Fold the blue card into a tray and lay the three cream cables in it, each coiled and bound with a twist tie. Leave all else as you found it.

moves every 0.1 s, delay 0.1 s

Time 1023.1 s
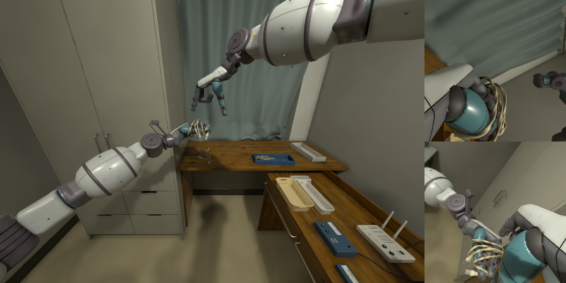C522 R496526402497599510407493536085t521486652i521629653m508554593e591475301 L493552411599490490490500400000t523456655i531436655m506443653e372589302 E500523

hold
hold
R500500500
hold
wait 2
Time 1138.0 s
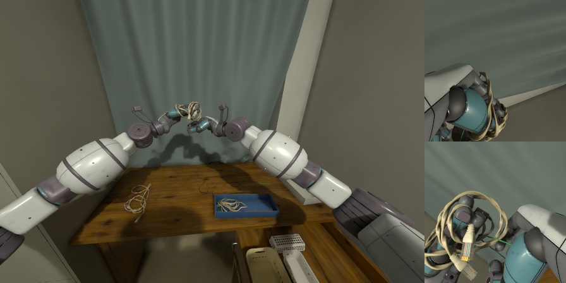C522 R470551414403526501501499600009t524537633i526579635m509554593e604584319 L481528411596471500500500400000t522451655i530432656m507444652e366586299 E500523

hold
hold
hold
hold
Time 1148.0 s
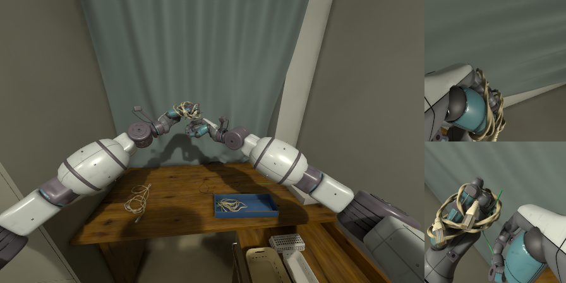C522 R468555411403526500493475597000t524550634i529564636m508556579e607585317 L481528411596471500499500400000t523451655i530433656m507445652e367588299 E500523

hold
hold
hold
hold
hold
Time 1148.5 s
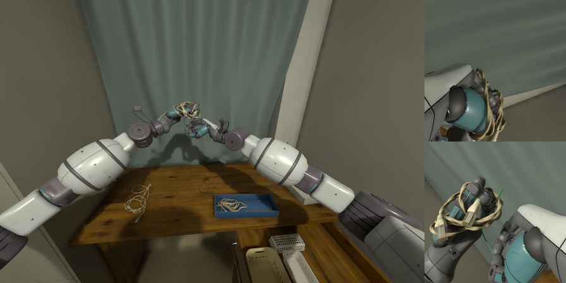C522 R468555411403526499492473596000t524550634i529564636m508556579e607584317 L481528411596471500499500400000t523451655i530433656m507445652e367588299 E500523

R501500500
hold
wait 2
R501498501496502499500
R503496501493503498500
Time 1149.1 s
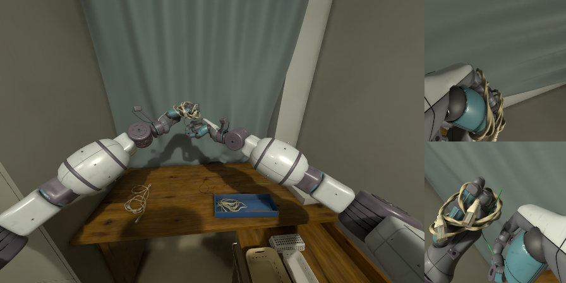C522 R469555411403526499492474596000t524550634i529564636m508556579e607584317 L481528411596471500499500400000t523451655i530433656m507445652e367588299 E500523

R504494500491503498500
R505494500491503498500
R504495501491503497500
R504495501492503497500
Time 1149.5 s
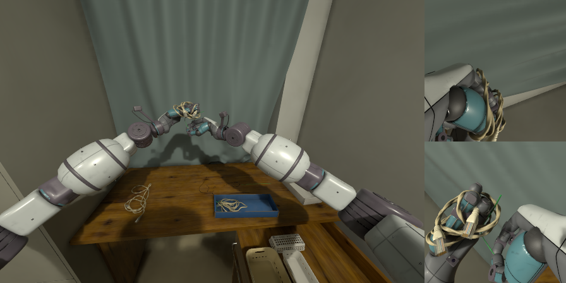C522 R470553411404528500496485599000t524550634i529564636m508556579e607583318 L481528411596471500499500400000t523451655i530433656m507445652e368588299 E500523

R505495501493503497500
R506495501494503496500
R507494500495502495500
R508495500496501495500e505482502
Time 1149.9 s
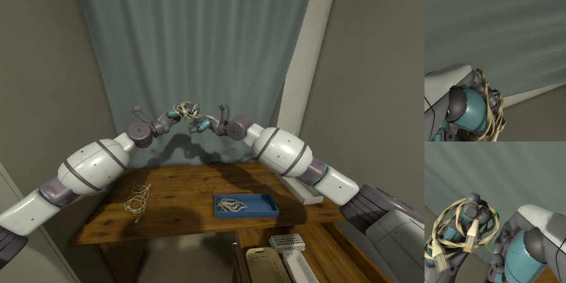C522 R472551412405532501499495600000t524550634i529564636m508556579e608579319 L481528411596471500499500400000t523451655i530433656m507445652e368588299 E500523

R509495500498500494500
R509495500499500493500
R509495500499500493500
R508495500500500494500
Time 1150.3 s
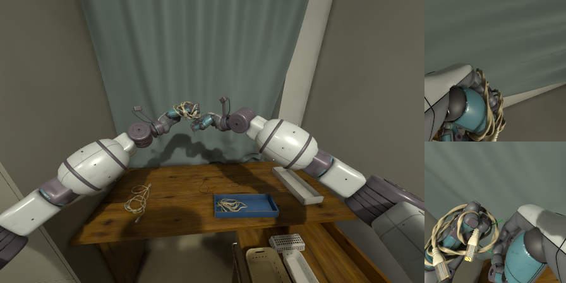C522 R475549412408539501500500600000t524550634i529564636m508556579e610572319 L481528411596471499499500400000t523451655i530433656m507445652e367588299 E500523

R505496500
hold
R501501500500500499500
hold
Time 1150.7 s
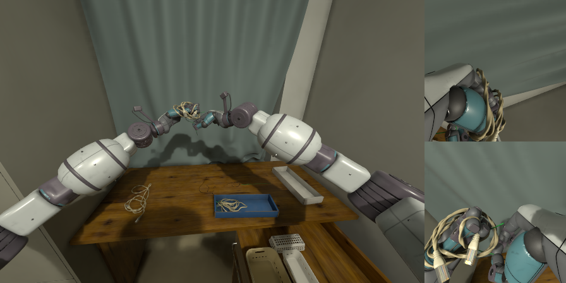C522 R478548412411545501501500600000t524550634i529564636m508556579e611569319 L481528411596471500499500400000t523451655i530433656m507445652e367588299 E500523

hold
R500500500
hold
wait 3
R497500500500500507500
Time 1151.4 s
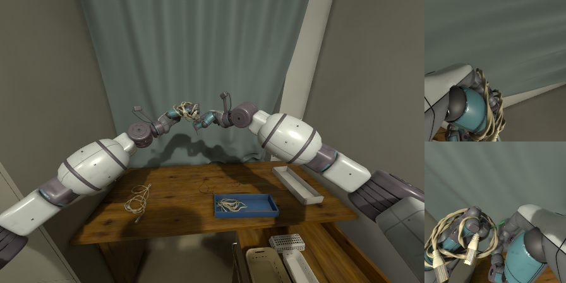C522 R478548412411546501501500600000t524550634i529564636m508556579e611569319 L481528411596471500499500400000t523451655i530433656m507445652e367588299 E500523

R494501500500500513500
R493503500500500516500
R493501500500500517500
R493501500500500517500
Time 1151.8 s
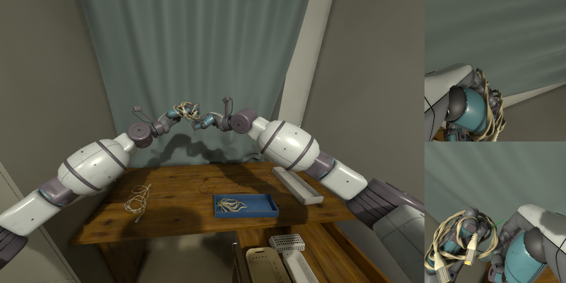C522 R477548412406535501501500600000t524550634i529564636m508556579e610576318 L481528411596471500499500400000t523451655i530433656m507445652e367588299 E500523

R492502500500500517500e493528496
R491501500500500517500 L500500500
R492502500500500517500
R492501500500500517500
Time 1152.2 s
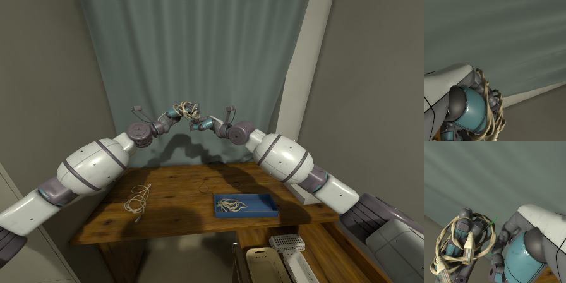C522 R473547412400510501501500600000t524550634i529564636m508556579e607587316 L481528411596471500499500400000t523451655i530433656m507445652e367587299 E500523

R492501500500500516500
R492501500500500516500
R492501500500500517500
R493501500500500517500
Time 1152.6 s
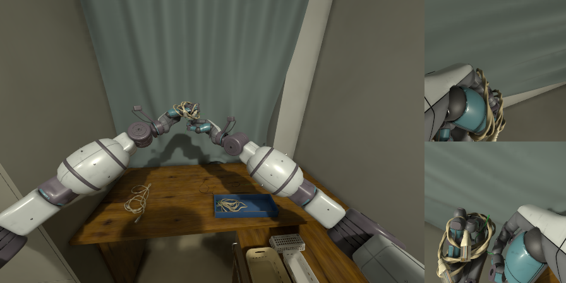C522 R470546412401487500500500600000t524550634i529564636m508556579e600600314 L481528411596471500499500400000t523451655i530433656m507445652e367587299 E500523

R493501500500500517500
R492500500500500517500
R492500500500500517500
R492500500500501516500
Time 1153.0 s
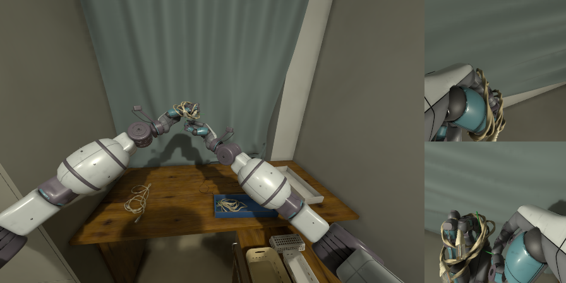C522 R467545412406467500500500600000t524550634i529564636m508556579e590612311 L481528411596471500500500400000t523451655i530433656m507445652e367587299 E500523

R493500500500501515500
R495501500500500510500
R499499500500500505500
R501500500
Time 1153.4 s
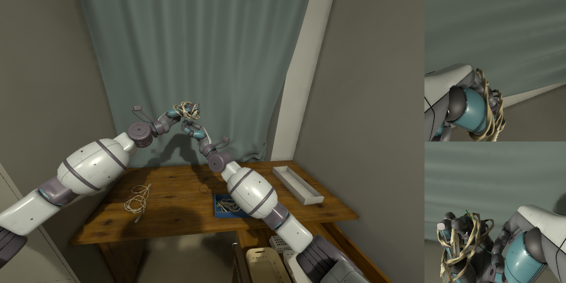C522 R464544411416447500500499600000t524550634i529564636m508556579e580620309 L481528410596471500499500400000t523451655i530433656m507445652e368587299 E500523

hold
hold
hold
hold
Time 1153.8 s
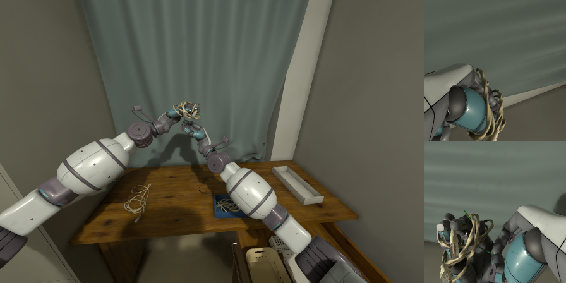C522 R465544412416445500501500600000t524550634i529564636m508556579e579621309 L481528411596471500499500400000t523451655i530433656m507445652e367587299 E500523

hold
R503499500500500492500
R506499500500500484500
R508497499500500481500e531473507
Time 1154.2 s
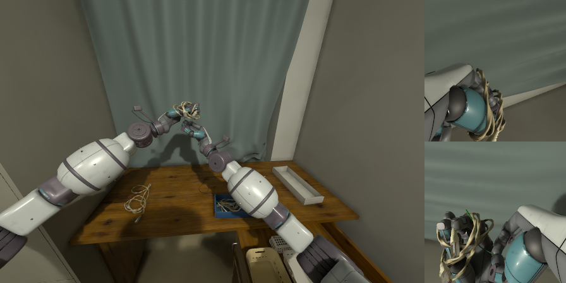C522 R465544411413451500501500600000t524550634i529564636m508556579e581620309 L481528411596471500499500400000t523451655i530433656m507445652e368587299 E500523

R508499499500500480500e533467509
R508499499500500480500
R507500499500500480500
R506498500500500480500
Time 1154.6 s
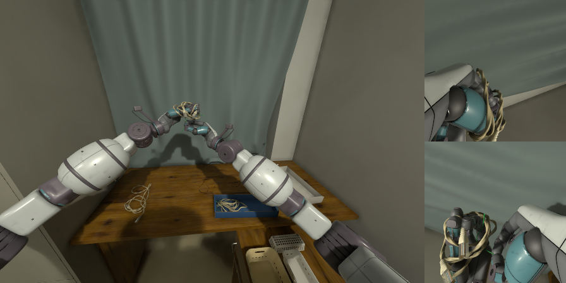C522 R468546411403477501501500600000t524550634i529564636m508556579e593609312 L481528411596471500499500400000t523451655i530433656m507445652e367587299 E500523

R506497500500500480500
R505498499500499480500
R505499499500499481500e519459508
R504499500500500488500t501503497i500497497m500499503e512472505
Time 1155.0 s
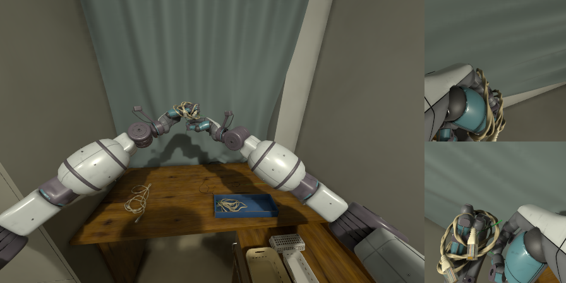C522 R470546411400504500500500600000t524550634i529564636m508556579e602594316 L481528411596471500499500400000t523451655i530433656m507445652e367588299 E500523

R502499500500500495500t501494499i499507499m500498509e505488502
R500501500t501487501i498515500m500500510
Rt500486502i497516501m500499510
Rt500490500m500500507
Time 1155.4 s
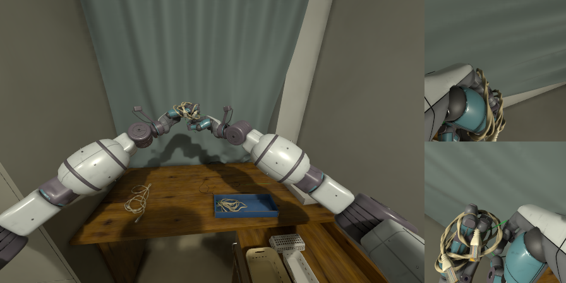C522 R471546411401512500500500600000t524545633i528570635m508554586e605587317 L481528411596471500499500400000t523451655i530433656m507445652e368588299 E500523

Rt500496499i499503500
Rt500500499
hold
hold
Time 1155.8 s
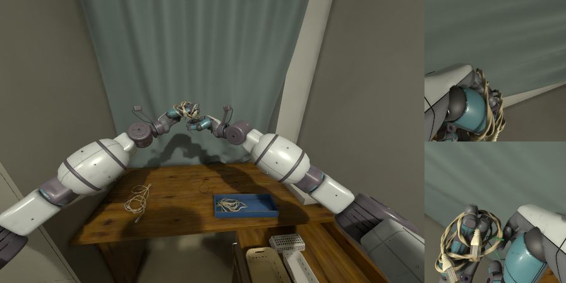C522 R471546411401512500500500600011t524536633i526580635m509554593e605587317 L481528411596471500499500400000t523451655i530433656m507445652e367587299 E500523

hold
hold
hold
hold
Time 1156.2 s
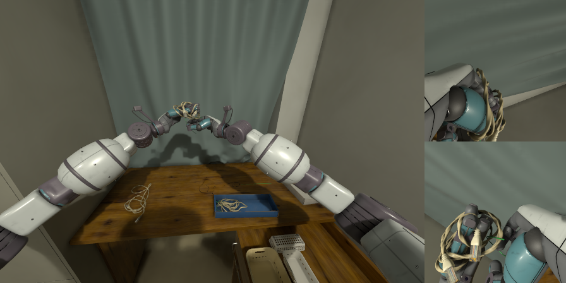C522 R471546411401512500500500600010t524537633i526580635m509554593e605587317 L481528411596471500499500400000t523451655i530433656m507445652e367587299 E500523

hold
hold
hold
hold
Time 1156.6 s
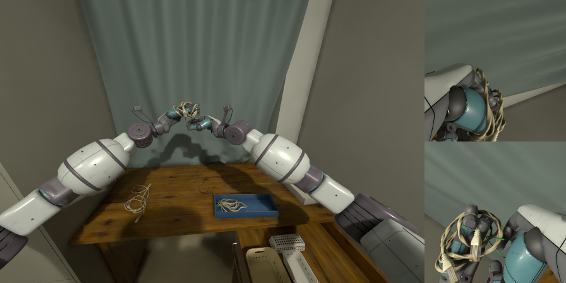C522 R471546411401512500500500600010t524537633i526580635m509554593e605587317 L481528411596471500499500400000t523451655i530433656m507445652e367587299 E500523

hold
hold
hold
R507503500500500499500
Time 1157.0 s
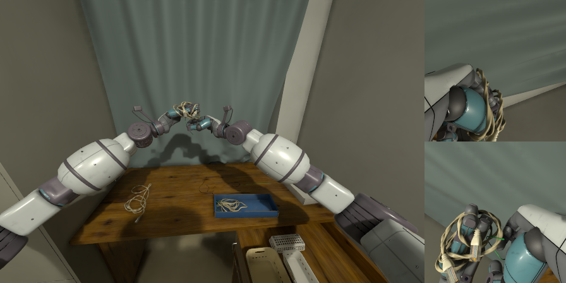C522 R471546411401512500500500600010t524537633i526580635m509554593e605587317 L481528411596471500499500400000t523451655i530433656m507445652e367587299 E500523

R515505500500500498500
R520505500500500498500
R519504500500500498500
R519502500500500498500
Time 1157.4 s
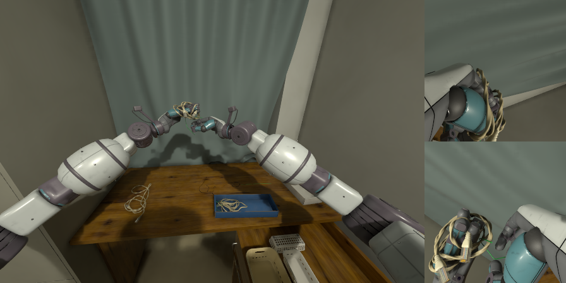C522 R477548411401514501501500600010t524537633i526580635m509554593e609586315 L481528411596471500499500400000t523451655i530433656m507445652e367587299 E500523

R518501500500500497500
R519498500500500497500
R518497500500500497500
R519495500500500497500e514489495
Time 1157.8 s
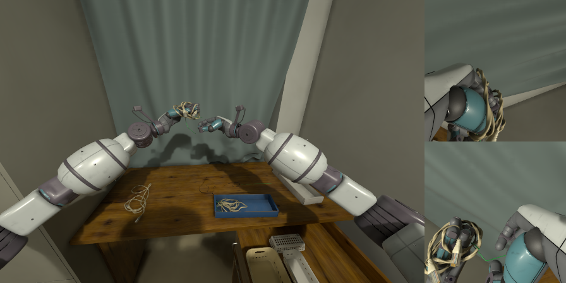C522 R484548411402518501501500600010t524537633i526580635m509554593e615584313 L481528411596471500499500400000t523451655i530433656m507445652e368587299 E500523

R517495500e513489495
R511497500500499498500e508493497
hold
hold
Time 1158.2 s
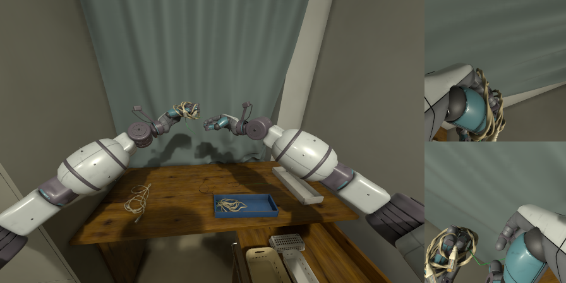C522 R490546411402521500500500600010t524537633i526580635m509554593e620580311 L481528411596471499499500400000t523451655i530433656m507445652e367587299 E500523

hold
hold
hold
hold
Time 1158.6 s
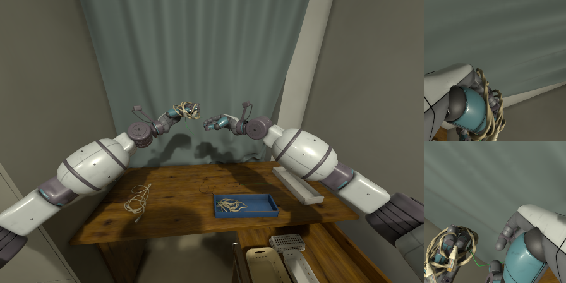C522 R490547411402521500500500600010t524537633i526580635m509554593e620580311 L481528411596471500499500400000t523451655i530433656m507445652e367587299 E500523

hold
R500500500
hold
hold
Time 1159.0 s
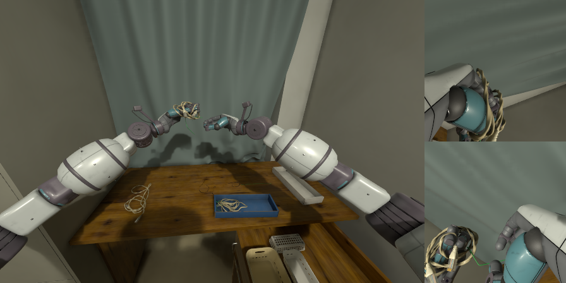C522 R490547411402521500500500600010t524537633i526580635m509554593e620580311 L481528411596471500499500400000t523451655i530433656m507445652e367587299 E500523

hold
R503495495501507501500
R505489489502514503500t500502499i500497499m500500499
R505485485503516503500t500501500i500498500m500500499
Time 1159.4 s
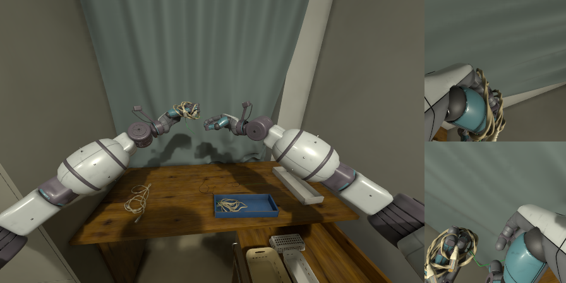C522 R491546411402521503503500600010t524537633i526580635m509554593e620580310 L481528411596471500499500400000t523451655i530433656m507445652e367587298 E500523

R504484487503515503500i500498499
R501486491503512503500t500504499i500497499m500500498
R497490495502509504500t500499500i500499500m500500501
R492492499501505504500t500501499i500498499m500500499
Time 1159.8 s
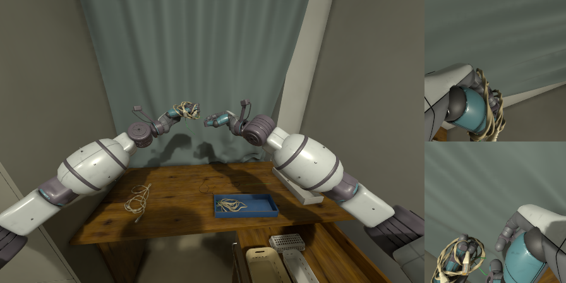C522 R492539406405515526526496597006t524540633i526577634m509554591e619588308 L481528411596471499499500400000t523451655i530433656m507445652e367587299 E500523

R490494501500502503500t500499501i500501501m500500502
R493496500m500500501
hold
hold
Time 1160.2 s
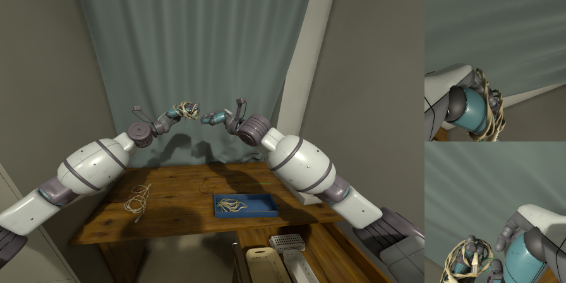C522 R489537406405512529529497596007t524539633i526577635m509554593e614592310 L481528411596471500499500400000t523451655i530433656m507445652e368587299 E500523

hold
hold
R499501501
R495501502t500501500i500499500e498498502
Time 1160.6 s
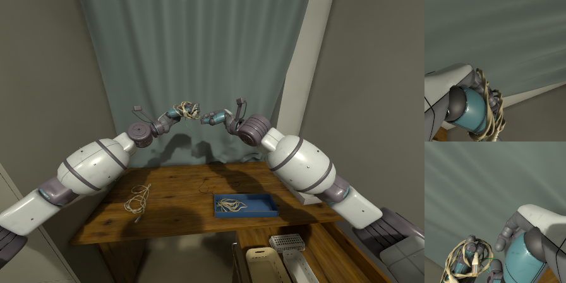C522 R489537406405512529529497596007t524539633i526577635m509554593e614592310 L481528411596471500499500400000t523451655i530433656m507445652e367587299 E500523

R491502504t500504499i500497499m500500498
R490502505t500501500i500499500m500501500
R490503505t500503499i500497499m500500499
R494501503t500500501i500500501m500500501
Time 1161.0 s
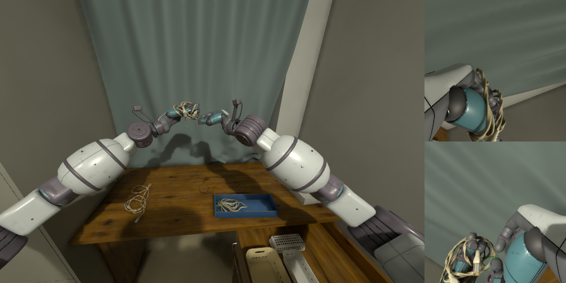C522 R486538408405512529529497596004t524541633i527576635m509554592e612592311 L481528411596471500499500400000t523451655i530433656m507445652e367587299 E500523

hold
Rt500499500i500501500
hold
hold
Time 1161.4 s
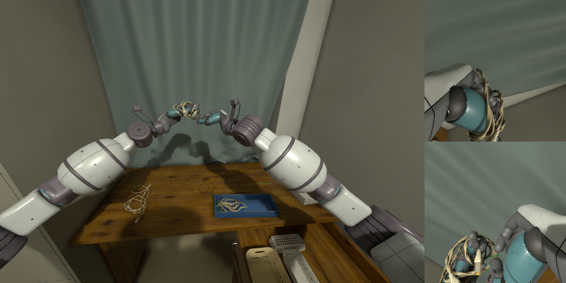C522 R485538408405512529529497596004t524541633i527576635m509554593e610592312 L481528411596471500499500400000t523451655i530433656m507445652e367587299 E500523

hold
Rt500504500i500497500
Rt500505500i500496500
Ri500496500
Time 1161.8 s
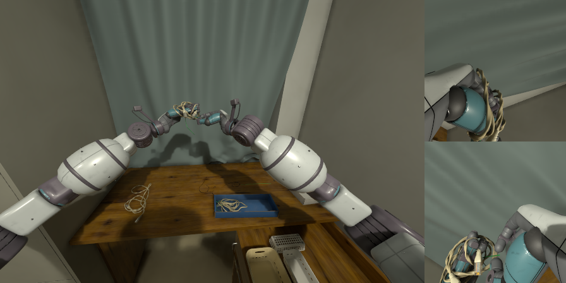C522 R485538408405512529529497596003t524541633i527575635m509554593e610592312 L481528411596471500499500400000t523451655i530433656m507445652e367587299 E500523

Rt500503500i501495500
Rt500503500i501495500
hold
Rt500503500i500495500
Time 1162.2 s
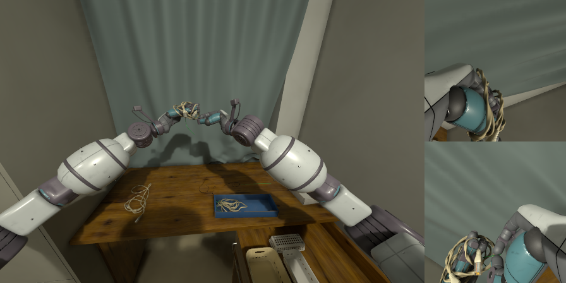C522 R485538408405512529529497596000t524547633i528569635m509554593e610592312 L481528411596471500499500400000t523451655i530433656m507445652e367587299 E500523

Rt500503500i500496500
Rt500504500i500495499
Rt500504500i501495499
Rt500504500
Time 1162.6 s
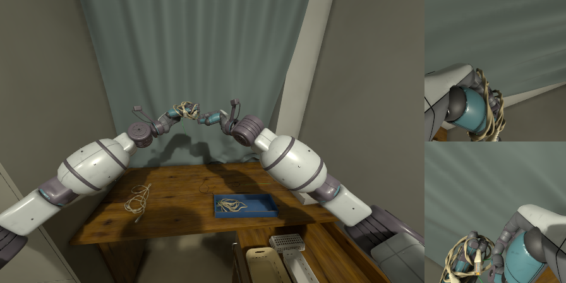C522 R485538408405512529529497596000t524549634i528565636m509554593e610592312 L481528411596471500499500400000t523451655i530433656m507445652e367587299 E500523

Rt500500499i500499499
Rt500504497i501496497m500500499
Rt500506496i501493495m500500496
Rt501508496i502492495
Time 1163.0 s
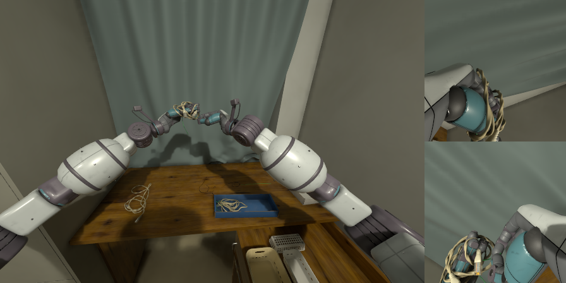C522 R485538408405512529529497596000t524549633i528565636m509554592e610592312 L481528411596471500499500400000t523451655i530433656m507445652e367587299 E500523

Rm500500496
Rm500500496
Rm500500496
Rm500500496
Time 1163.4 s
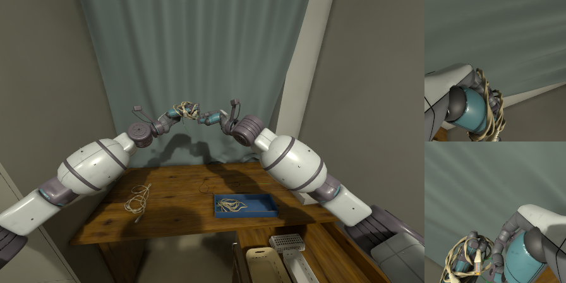C522 R485538408405512529529497596000t525550633i529565635m509554587e610592312 L481528411596471500499500400000t523451655i530433656m507445652e367587299 E500523

Rm500500496
Rm500500496
Rm500500496
Rm500501497
